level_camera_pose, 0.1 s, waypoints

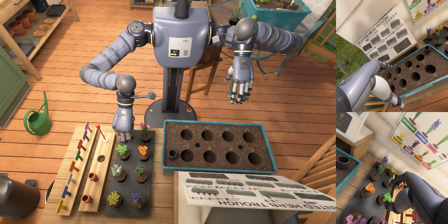R -139 669 351, 0 100 -1, -14 -1 -99, 42, tips 15 18 124, 24 75 125, 6 76 125, -10 40 66, -21 39 60. L 270 508 472, 0 100 0, -4 0 100, 96, tips 15 12 123, 21 -106 124, 4 -106 125, -13 -107 122, -28 -104 102. Base. Camera 1699, 3 82 57, 100 -4 0
R465667338500600499486499401042t500500500i500500500m500500500r500500500l500500500 L568627368500600500496500600096t500500500i500500500m500500500r500500500l500500500 B500500500

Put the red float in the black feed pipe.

R433665349500600500487500401043l500500498 B500500499
